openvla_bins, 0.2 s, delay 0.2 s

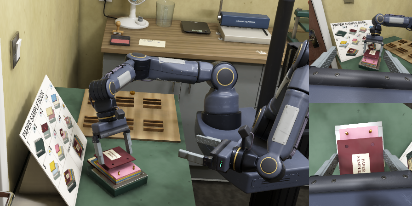R -129 174 1603, 18 97 13, -76 22 -61, 104. L 104 120 1343, -88 -22 42, 46 -27 84, 110. Base. Camera 966, 9 -89 -44

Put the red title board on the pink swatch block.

134 133 122 127 128 126 216 128 128 128 128 128 128 255 128 128 128
